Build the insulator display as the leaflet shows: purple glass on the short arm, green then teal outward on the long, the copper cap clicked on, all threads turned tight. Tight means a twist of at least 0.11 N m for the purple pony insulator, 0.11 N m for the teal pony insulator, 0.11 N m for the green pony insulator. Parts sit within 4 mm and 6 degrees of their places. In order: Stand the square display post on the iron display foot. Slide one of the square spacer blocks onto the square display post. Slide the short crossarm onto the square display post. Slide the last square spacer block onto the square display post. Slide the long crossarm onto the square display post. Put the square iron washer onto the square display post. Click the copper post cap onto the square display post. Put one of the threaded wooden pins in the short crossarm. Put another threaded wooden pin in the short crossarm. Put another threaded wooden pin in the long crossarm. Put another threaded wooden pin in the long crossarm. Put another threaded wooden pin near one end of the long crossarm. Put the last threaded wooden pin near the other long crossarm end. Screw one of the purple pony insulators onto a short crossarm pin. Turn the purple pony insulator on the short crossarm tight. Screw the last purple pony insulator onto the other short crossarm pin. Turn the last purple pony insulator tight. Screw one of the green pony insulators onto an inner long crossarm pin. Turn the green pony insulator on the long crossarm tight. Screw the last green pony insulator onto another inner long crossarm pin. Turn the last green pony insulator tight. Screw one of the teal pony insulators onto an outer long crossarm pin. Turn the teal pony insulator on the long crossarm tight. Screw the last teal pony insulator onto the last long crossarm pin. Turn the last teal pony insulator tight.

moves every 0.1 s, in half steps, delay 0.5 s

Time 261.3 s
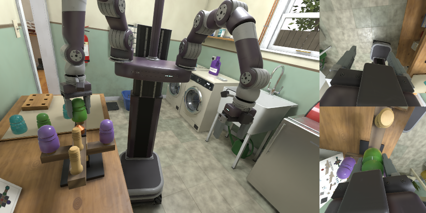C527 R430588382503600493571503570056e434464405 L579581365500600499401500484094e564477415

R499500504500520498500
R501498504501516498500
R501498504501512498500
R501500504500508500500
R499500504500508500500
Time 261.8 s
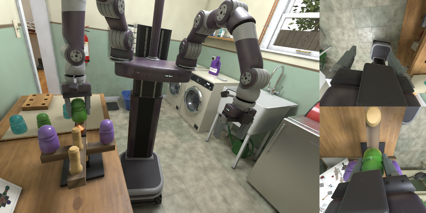C527 R430588382503600493584501554056e434464405 L579581365500600499401500484094e564477415

R499498504500508498500
R499498504501508498500
R501498504502508500500
R501500504500508500500
R499500504500508498500
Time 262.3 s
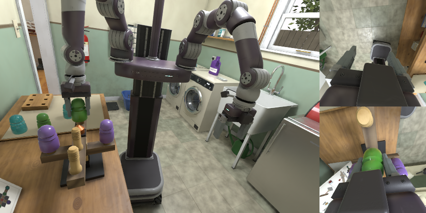C527 R430588382503600493590501543056e434464404 L579581365500600499401500484094e564477415

R499498504500510498500
R500498502500498500500
hold
R501500504500498500500
hold
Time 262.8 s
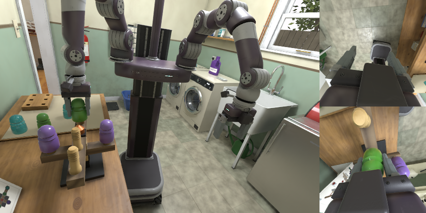C527 R430588382503600493593500537056e434464404 L579581365500600499401500484094e564477415

hold
R501498504500494500500
R501498504500490500516
R501500504500492500500
hold
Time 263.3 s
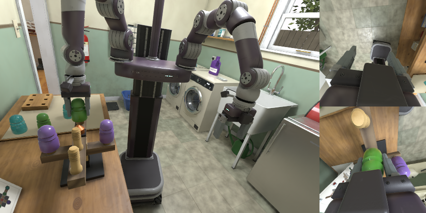C527 R430588382503600493593500537056e434464404 L579581365500600499401500484094e564477415

hold
R500494502500502500500
R499466504500506502500
R498438507500510502500
R499428511502508501500
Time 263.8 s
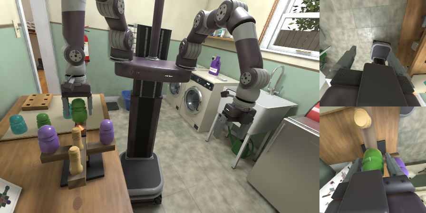C527 R430588382503600493591500542072e434464404 L579581365500600499401500484094e564477415

R497424511502500501500
R489416513500482502500
R478416518501464504500
R449454527503440505500
R423500538503420505500
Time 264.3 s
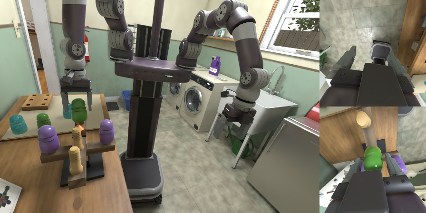C527 R430577383502600493593501537072e437455411 L579581365500600499401500484094e564477415

R413534540505414505500
R413554538506412507500
R417564539504412507500
R421570538503410505500
R425572537503412505500
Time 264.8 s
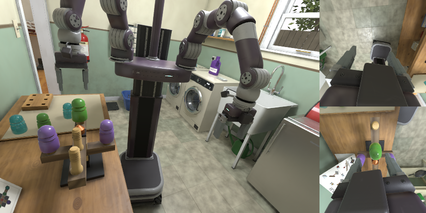C527 R419563388501600494568504573072e435446424 L579581365500600499401500484094e565477415

R423576540503410503503
R425576537502412501500
R425580537500410502500
R429580536500412502500
R430578534500414502500
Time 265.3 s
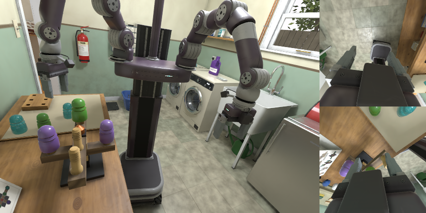C527 R399579397500600498498502600072e415459418 L579581365500600499401500484094e565477415

R441566529499426502500
R456550523499444502500
R477528514501470504500
hold
hold
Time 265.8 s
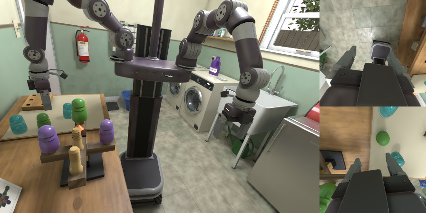C527 R378601406502600500424501565075e394480420 L579581365500600499401500484094e565477415

hold
R499524502498500500500
R495550503
R497560503
R500562502
